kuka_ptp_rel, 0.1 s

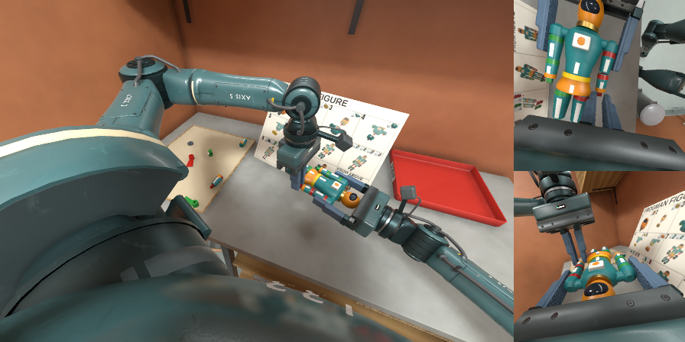R joints 61 14 -91 76 1 35 -120, 438 174 155, -10 99 6, 99 10 0, 102. L joints 92 64 -91 122 -87 84 -24, 386 234 167, 2 -11 -99, -99 -15 -1, 12. Torso joints 394. Base. Head 47 44. Camera 86 60 526, 49 53 -69, 73 -68 0

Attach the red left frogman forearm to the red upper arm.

R: GRIP(91.6)
